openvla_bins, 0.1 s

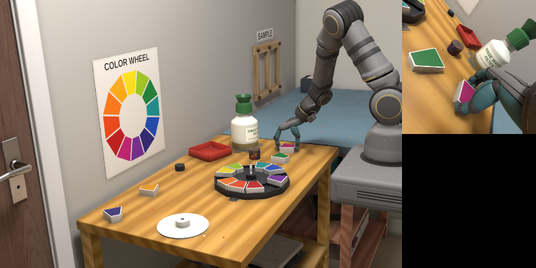R 301 44 1650, 6 96 29, -91 -7 42, 46, tips 12 10 105, 18 68 106, 3 68 106. Base. Camera 552, -6 -96 -29

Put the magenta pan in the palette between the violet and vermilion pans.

128 127 128 128 128 128 92 128 134 127 128 124 127 128 126 127 128 128 128
